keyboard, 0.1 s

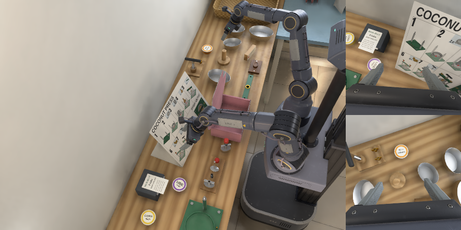R 207 1244 1471, -28 93 25, 58 -4 82, 96. L -74 1227 731, -52 85 4, 9 0 100, 92. Base. Camera 1464, -8 81 58, 99 10 0

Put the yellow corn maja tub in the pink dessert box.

R> a15 f12 w11 q2 j1 x7 L> a12 f6 s20 x5
